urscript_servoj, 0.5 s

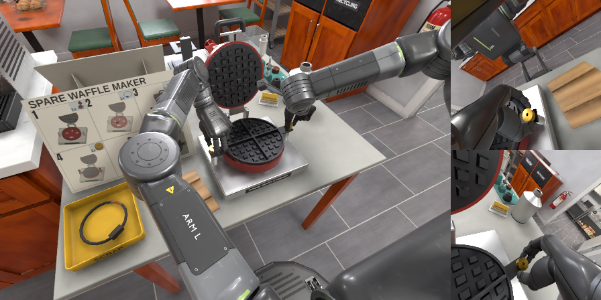R joints 128 19 -122 100 86 -90 132, 526 -143 902, 1 0 -100, 53 -85 1, 23, tips 14 28 125, 24 68 126, 6 64 125, -10 43 56, -22 42 51. L joints 105 17 -97 50 127 -113 -125, 532 133 902, 0 0 -100, 96 27 0, 24, tips 15 -27 124, 24 -67 125, 6 -66 125, -10 -43 56, -22 -42 51. Torso joints 193. Base. Camera 133 266 1394, 59 -25 -77, -39 -92 0
servoj([2.2311, 0.3363, -2.1239, 1.7531, 1.5011, -1.5772, 2.3077]) # right
rq_move(194) # right
set_thumb([0.014, 0.028, 0.125]) # right
set_index([0.024, 0.068, 0.126]) # right
set_middle([0.006, 0.064, 0.125]) # right
set_ring([-0.010, 0.043, 0.056]) # right
set_little([-0.022, 0.042, 0.051]) # right
servoj([1.8250, 0.2893, -1.6860, 0.8798, 2.2173, -1.9723, -2.1807]) # left
rq_move(192) # left
set_thumb([0.015, -0.027, 0.124]) # left
set_index([0.024, -0.067, 0.125]) # left
set_middle([0.006, -0.066, 0.125]) # left
set_ring([-0.010, -0.043, 0.056]) # left
set_little([-0.022, -0.042, 0.051]) # left
set_torso([0.193])
set_base([0.000, 0.000, 0.0000])

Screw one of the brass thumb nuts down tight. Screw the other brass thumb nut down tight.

servoj([2.2784, 0.6891, -2.1567, 1.9962, 1.2114, -0.9863, 1.3674]) # right
rq_move(167) # right
set_thumb([0.014, 0.024, 0.125]) # right
set_index([0.024, 0.071, 0.125]) # right
set_middle([0.006, 0.071, 0.125]) # right
set_ring([-0.010, 0.041, 0.063]) # right
set_little([-0.021, 0.040, 0.057]) # right
servoj([1.8859, 0.6639, -1.7379, 1.3624, 2.3061, -1.2688, -1.2105]) # left
rq_move(165) # left
set_thumb([0.015, -0.023, 0.124]) # left
set_index([0.024, -0.071, 0.125]) # left
set_middle([0.006, -0.072, 0.125]) # left
set_ring([-0.010, -0.040, 0.063]) # left
set_little([-0.022, -0.040, 0.057]) # left
set_base([0.000, 0.000, -0.0003])
